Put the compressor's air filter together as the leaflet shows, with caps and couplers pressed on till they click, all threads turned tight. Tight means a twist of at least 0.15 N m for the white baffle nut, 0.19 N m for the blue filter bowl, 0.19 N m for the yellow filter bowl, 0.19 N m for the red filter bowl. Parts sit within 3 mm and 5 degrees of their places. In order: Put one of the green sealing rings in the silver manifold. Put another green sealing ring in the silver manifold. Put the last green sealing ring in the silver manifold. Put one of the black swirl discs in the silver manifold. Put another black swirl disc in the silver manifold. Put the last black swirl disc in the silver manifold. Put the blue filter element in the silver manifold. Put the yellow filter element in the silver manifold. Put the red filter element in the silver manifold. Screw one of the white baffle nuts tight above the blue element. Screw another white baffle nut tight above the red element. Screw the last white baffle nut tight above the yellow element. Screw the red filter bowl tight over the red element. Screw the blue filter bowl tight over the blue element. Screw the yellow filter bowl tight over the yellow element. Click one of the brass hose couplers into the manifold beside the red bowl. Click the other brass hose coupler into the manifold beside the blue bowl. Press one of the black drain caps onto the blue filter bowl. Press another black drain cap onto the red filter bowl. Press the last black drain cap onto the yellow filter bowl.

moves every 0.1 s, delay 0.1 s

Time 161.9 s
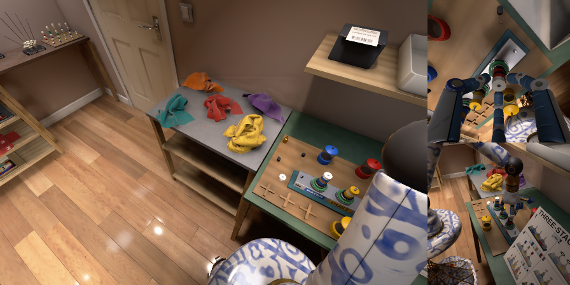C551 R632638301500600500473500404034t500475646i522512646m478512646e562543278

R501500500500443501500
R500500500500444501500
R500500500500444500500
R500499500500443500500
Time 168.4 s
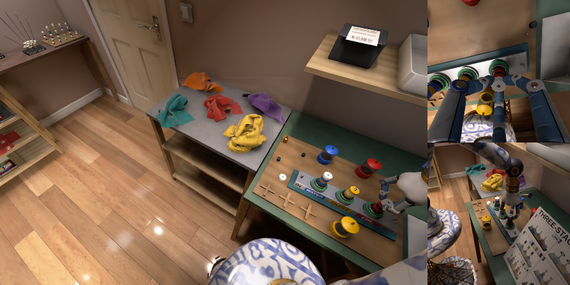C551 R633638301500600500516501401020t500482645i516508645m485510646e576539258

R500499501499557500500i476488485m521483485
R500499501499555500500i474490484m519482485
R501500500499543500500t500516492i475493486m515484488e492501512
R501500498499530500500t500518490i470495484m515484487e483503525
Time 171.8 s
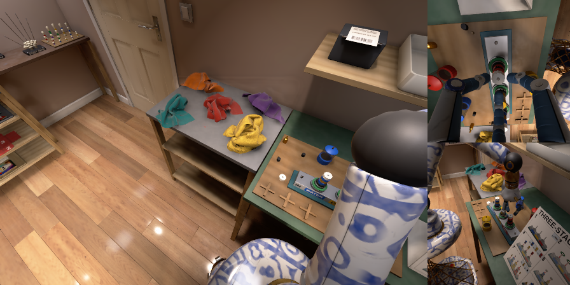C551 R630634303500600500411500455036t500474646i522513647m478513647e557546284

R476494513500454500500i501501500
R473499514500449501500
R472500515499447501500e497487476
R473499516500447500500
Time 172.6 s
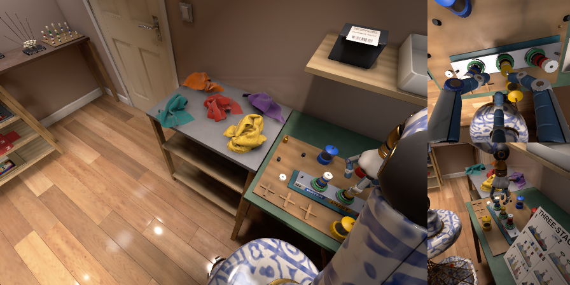C551 R608631315500600500540500409038t500473646i523514647m477514647e551537268

R473500514500448501500
R473500515500447501500
R472500515500447500500
R472500515500448501500
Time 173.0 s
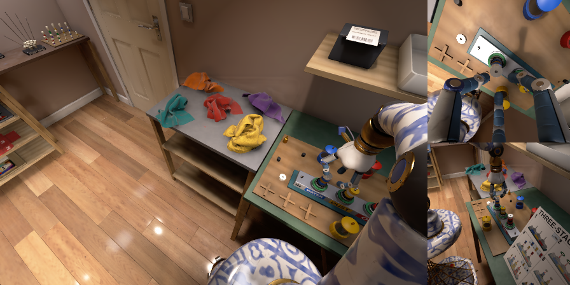C551 R596631322500600500594500466038t500473646i523514647m477514647e550535264

R473500515500448501500
R473501515500447501500
R473504515500447501500
R472514515500447501500
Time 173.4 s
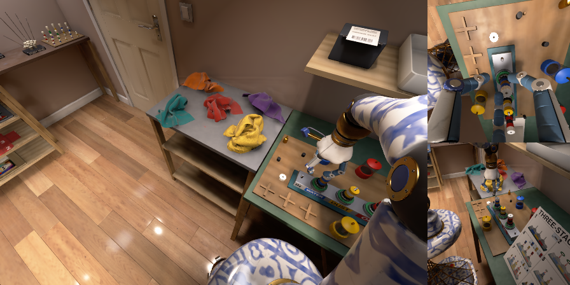C551 R583631328500600500589500545038t500473646i523514647m476514647e550535263

R473529515500448501500e495506518
R474541514500450501500
R476546513501453500500
R481539510501463500500
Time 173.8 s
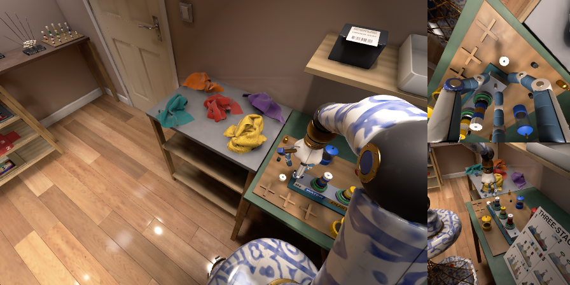C551 R572646335500600499532501595038t500473646i523514647m476514647e548538271

R489525505501478501500
R495512502500490501500
R498503501500496500500
R500500500
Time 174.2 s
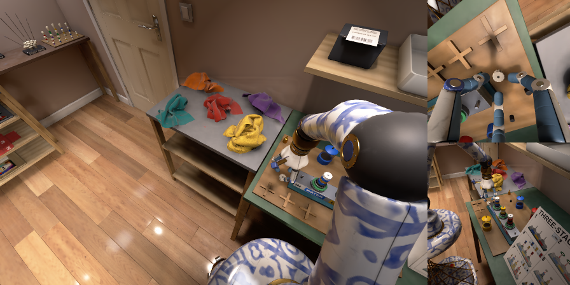C551 R567655337500600499502501600038t500473646i523514647m476514647e548542278

hold
hold
hold
R501509500
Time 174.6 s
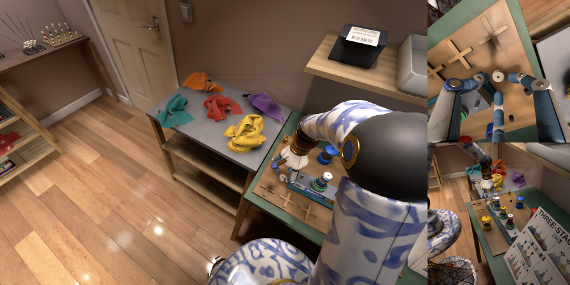C551 R567655337500600500502500600038t500473646i523514647m476514647e548542278

R502518500
R502519500
R501515500
R500509500
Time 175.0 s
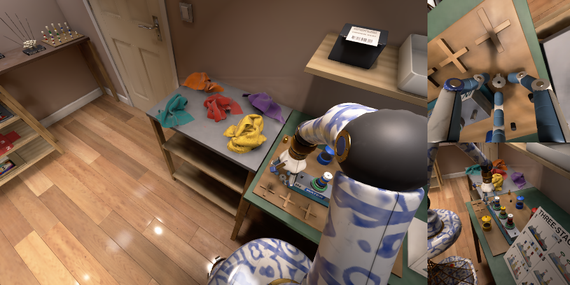C551 R568662337500600499502501600038t500473646i523514647m476514647e549544281

R500504500
hold
Rt500502500i498499500m502498500
Rt500504500i496497500m504497500
Rt500504500
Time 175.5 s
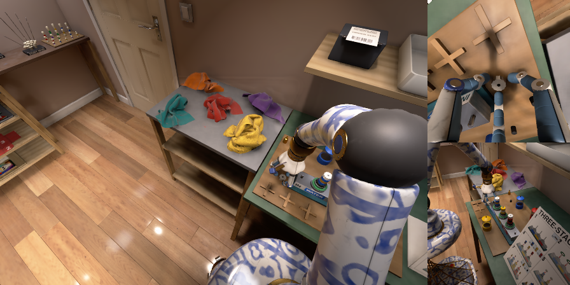C551 R568664337500600500502500600037t500474646i523513647m477513647e549545283

Rt500504500i496497500m504498500
Rt500504500i496498500m504498500
Rt500504500i496498500m504498500
Rt500501500i498499500m502499500
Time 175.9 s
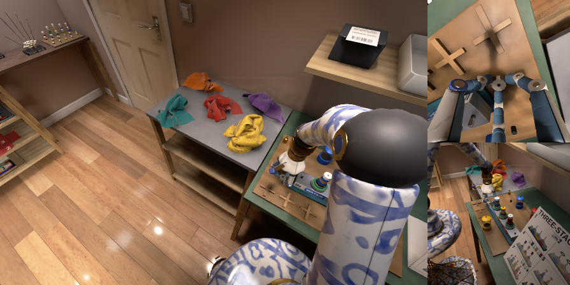C551 R568664337500600500502500600026t500479646i518510647m482511647e549545283

Rt500504498i494496497m506496497
Rt500508496i489494494m511494494
Rt500510496i486493493m513492493
Ri487494494
Ri488494494
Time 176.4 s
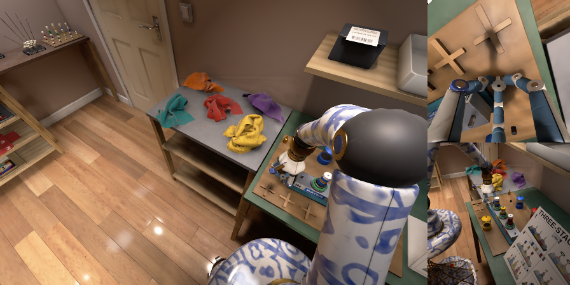C551 R568664337500600500502500600021t500482645i516509646m484509646e549545283

hold
hold
R500495500
R501488500500499500500
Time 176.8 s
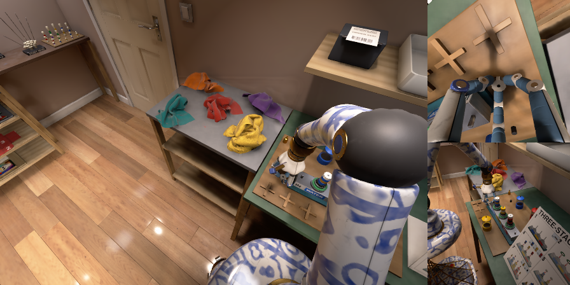C551 R568664337500600500502500600021t500482646i516509645m484509646e549545283

R504474498500494500500
R508461496500486500500
R516453492500473500500
R523451488500460500500
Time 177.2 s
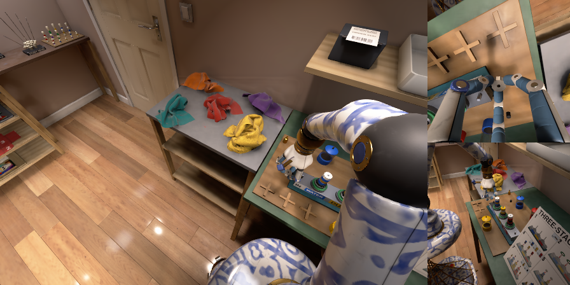C551 R571650336500600500486500599021t500482646i516509645m484509646e550541276

R527452486500453501500
R529456485500450500500
R529468485500449500500
R529482485499449500500
